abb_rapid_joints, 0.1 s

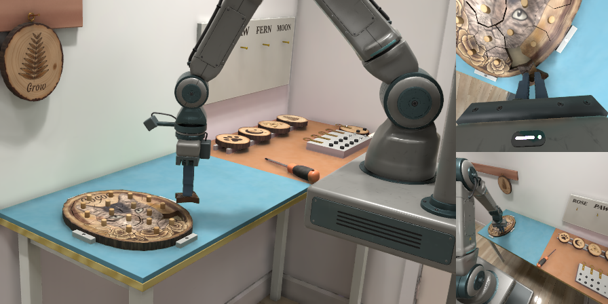R joints -25 38 5 116 -7 26 3, 452 219 851, 0 0 -100, 53 -85 0, 9. Torso joints 544. Base. Camera -277 1208 1331, 51 -80 -30, -83 -55 6
MoveAbsJ [-25.1,37.6,5.0,116.4,-6.7,26.4,3.4], vmax, fine, tool0;
g_MoveTo 9.5;
Set_torso [544.0];
Set_base [0.0,0.0,0.0];

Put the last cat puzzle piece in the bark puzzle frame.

MoveAbsJ [-30.0,41.4,3.1,112.2,-5.3,26.3,9.6], vmax, fine, tool0;
g_MoveTo 0.5;
Set_base [-0.1,0.0,0.0];
